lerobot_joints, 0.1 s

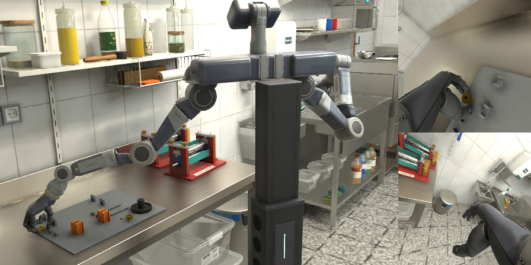R joints 99 52 -31 115 73 -115 -14, 282 -461 362, 0 0 -100, 100 1 0, 70, tips 15 4 124, 24 89 126, 6 89 125, -10 41 65, -22 39 59. L joints 81 51 -20 24 1 -40 25, 218 821 25, 0 -1 -100, -2 -100 1, 35, tips 15 -22 124, 24 -72 125, 6 -72 125, -10 -40 66, -21 -39 60. Torso joints 785. Base. Camera -1357 740 768, 91 -33 -26, -35 -94 -3
{"right_j1.pos": 98.7, "right_j2.pos": 52.1, "right_j3.pos": -31.2, "right_j4.pos": 114.8, "right_j5.pos": 73.4, "right_j6.pos": -115.3, "right_j7.pos": -13.8, "right_grip.pos": 73, "right_thumb_x.pos": 14.8, "right_thumb_y.pos": 4.0, "right_thumb_z.pos": 124.5, "right_index_x.pos": 23.8, "right_index_y.pos": 88.9, "right_index_z.pos": 125.6, "right_middle_x.pos": 6.4, "right_middle_y.pos": 89.4, "right_middle_z.pos": 125.3, "right_ring_x.pos": -9.9, "right_ring_y.pos": 40.6, "right_ring_z.pos": 65.5, "right_little_x.pos": -21.7, "right_little_y.pos": 39.1, "right_little_z.pos": 59.1, "left_j1.pos": 81.1, "left_j2.pos": 51.1, "left_j3.pos": -20.0, "left_j4.pos": 24.2, "left_j5.pos": 0.7, "left_j6.pos": -39.6, "left_j7.pos": 24.8, "left_grip.pos": 36, "left_thumb_x.pos": 15.1, "left_thumb_y.pos": -22.0, "left_thumb_z.pos": 124.3, "left_index_x.pos": 23.6, "left_index_y.pos": -71.7, "left_index_z.pos": 125.3, "left_middle_x.pos": 6.2, "left_middle_y.pos": -72.1, "left_middle_z.pos": 125.1, "left_ring_x.pos": -9.7, "left_ring_y.pos": -40.1, "left_ring_z.pos": 66.2, "left_little_x.pos": -21.3, "left_little_y.pos": -38.6, "left_little_z.pos": 59.7, "t1.pos": 784.8, "forward.pos": 0.0, "left.pos": 0.0, "turn_left.pos": 0.0}

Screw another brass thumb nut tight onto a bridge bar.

{"right_j1.pos": 98.7, "right_j2.pos": 52.1, "right_j3.pos": -31.2, "right_j4.pos": 114.8, "right_j5.pos": 73.4, "right_j6.pos": -115.3, "right_j7.pos": -13.8, "right_grip.pos": 73, "right_thumb_x.pos": 14.7, "right_thumb_y.pos": 4.1, "right_thumb_z.pos": 124.5, "right_index_x.pos": 23.7, "right_index_y.pos": 88.9, "right_index_z.pos": 125.6, "right_middle_x.pos": 6.4, "right_middle_y.pos": 89.4, "right_middle_z.pos": 125.3, "right_ring_x.pos": -9.9, "right_ring_y.pos": 40.5, "right_ring_z.pos": 64.8, "right_little_x.pos": -21.4, "right_little_y.pos": 39.2, "right_little_z.pos": 58.7, "left_j1.pos": 81.0, "left_j2.pos": 51.2, "left_j3.pos": -19.9, "left_j4.pos": 23.5, "left_j5.pos": 0.7, "left_j6.pos": -39.0, "left_j7.pos": 25.0, "left_grip.pos": 37, "left_thumb_x.pos": 15.2, "left_thumb_y.pos": -21.6, "left_thumb_z.pos": 124.3, "left_index_x.pos": 23.6, "left_index_y.pos": -71.8, "left_index_z.pos": 125.4, "left_middle_x.pos": 6.2, "left_middle_y.pos": -72.3, "left_middle_z.pos": 125.2, "left_ring_x.pos": -9.8, "left_ring_y.pos": -39.6, "left_ring_z.pos": 66.2, "left_little_x.pos": -21.0, "left_little_y.pos": -38.6, "left_little_z.pos": 59.0, "t1.pos": 784.8, "forward.pos": -0.3, "left.pos": 0.1, "turn_left.pos": 0.0}
